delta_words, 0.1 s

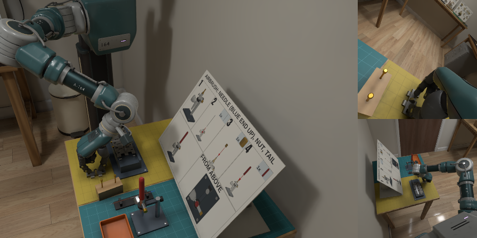R -208 679 608, 1 100 1, -93 1 -35, 9, tips 15 30 124, 15 64 125, 7 44 74, -9 40 66, -21 39 59. Camera 703, 4 61 79, 100 -7 0

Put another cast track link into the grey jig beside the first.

R right 0 close 4t500503500i501496500m500500500r500500500l500500499
